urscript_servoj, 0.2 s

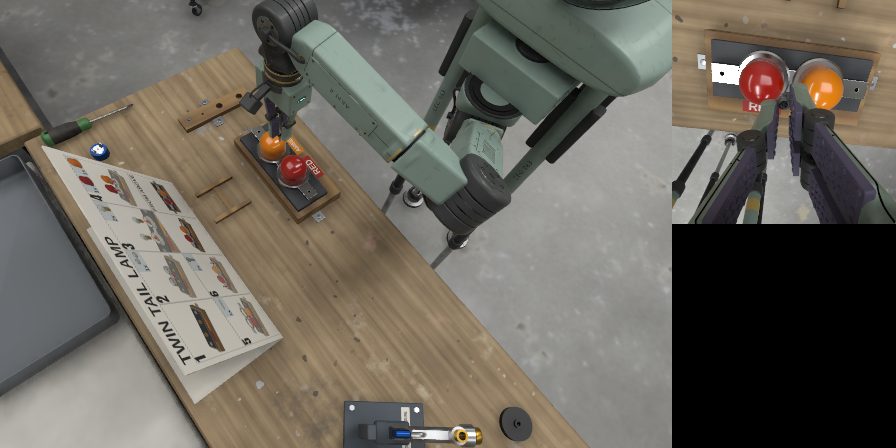R joints -27 118 66 100 57 105 -85, 585 -227 1047, 1 -1 -100, 2 -100 1, 8. Torso joints 578. Camera 917 151 1714, -37 -23 -90, -71 69 11
servoj([-0.4700, 2.0646, 1.1588, 1.7496, 1.0003, 1.8284, -1.4851])
rq_move(238)
set_torso([0.578])

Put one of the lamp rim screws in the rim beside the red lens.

servoj([-0.6350, 2.0320, 1.1406, 1.8908, 0.9915, 1.7876, -1.5937])
rq_move(255)
